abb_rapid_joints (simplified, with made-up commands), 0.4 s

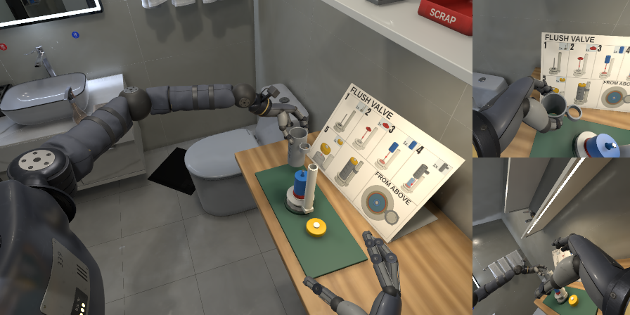R joints 59 58 -64 102 8 26 137, 551 -105 349, -13 99 -5, 89 14 43, 96, tips 15 -12 123, 21 106 124, 4 106 125, -13 107 122, -28 104 102. L joints 79 59 -82 71 80 -37 57, 715 394 181, 30 -52 -80, -87 -50 0, 51, tips 15 -13 124, 23 -78 126, 6 -79 125, -9 -40 59, -21 -39 54. Torso joints 741. Camera 354 -308 819, 16 71 -68, 96 -28 -7
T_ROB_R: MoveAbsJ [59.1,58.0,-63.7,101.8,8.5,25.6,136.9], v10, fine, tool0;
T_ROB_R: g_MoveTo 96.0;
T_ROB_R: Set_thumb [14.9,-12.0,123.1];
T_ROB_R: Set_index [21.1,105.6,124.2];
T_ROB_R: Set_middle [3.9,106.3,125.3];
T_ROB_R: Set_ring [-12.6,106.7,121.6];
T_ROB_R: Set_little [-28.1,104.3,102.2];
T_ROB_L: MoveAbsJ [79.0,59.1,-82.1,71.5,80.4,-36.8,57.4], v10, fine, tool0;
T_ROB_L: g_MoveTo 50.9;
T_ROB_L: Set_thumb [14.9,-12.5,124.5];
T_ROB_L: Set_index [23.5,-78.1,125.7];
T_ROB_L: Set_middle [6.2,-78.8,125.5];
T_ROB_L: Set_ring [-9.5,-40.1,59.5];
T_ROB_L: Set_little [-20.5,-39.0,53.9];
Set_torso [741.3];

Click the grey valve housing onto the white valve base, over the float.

T_ROB_R: MoveAbsJ [59.0,58.0,-63.6,101.8,8.5,25.6,136.8], v10, fine, tool0;
T_ROB_L: MoveAbsJ [86.3,59.9,-79.6,80.1,75.1,-47.9,66.5], v300, fine, tool0;
T_ROB_L: g_MoveTo 36.5;
T_ROB_L: Set_thumb [16.3,-33.8,121.4];
T_ROB_L: Set_index [22.4,-67.0,124.3];
T_ROB_L: Set_middle [6.1,-67.5,123.1];
T_ROB_L: Set_ring [-10.4,-41.0,56.7];
T_ROB_L: Set_little [-20.8,-40.1,52.1];
